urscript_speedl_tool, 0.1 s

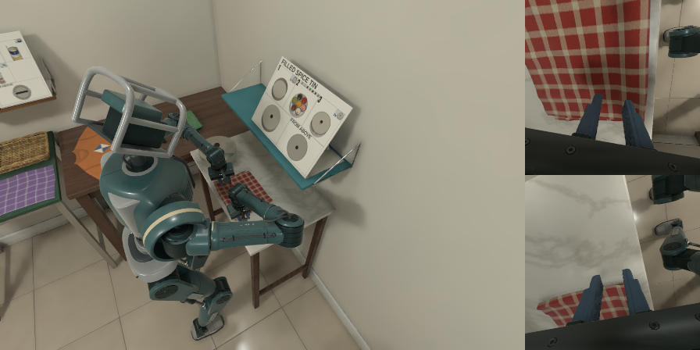R -73 1033 681, 6 99 11, -89 11 -43, 28. L -167 1023 876, 11 98 14, -97 14 -20, 28. Base. Camera 1084, 1 74 67, 100 -1 0

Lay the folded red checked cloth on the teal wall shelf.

speedl(in_tool([-0.067, 0.030, 0.013, 0.08, 0.10, -0.13]), a=5) # right
rq_move(190) # right
speedl(in_tool([-0.058, 0.077, 0.017, -0.09, 0.12, -0.66]), a=5) # left
rq_move(190) # left
set_base([0.000, 0.000, 0.00])
